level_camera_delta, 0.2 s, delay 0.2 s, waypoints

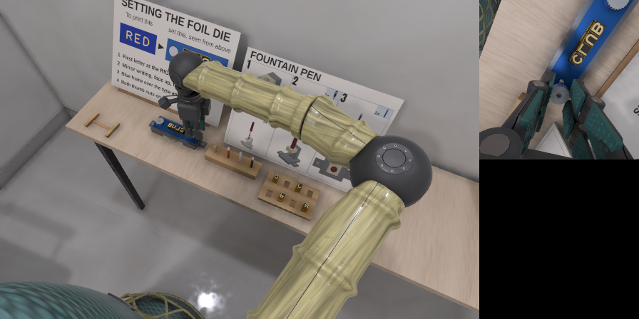R -97 732 533, 0 100 0, 17 0 99, 22. Base. Camera 801, 4 86 51, 100 -5 0

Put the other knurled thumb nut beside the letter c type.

R490514502500498500478 B500500500
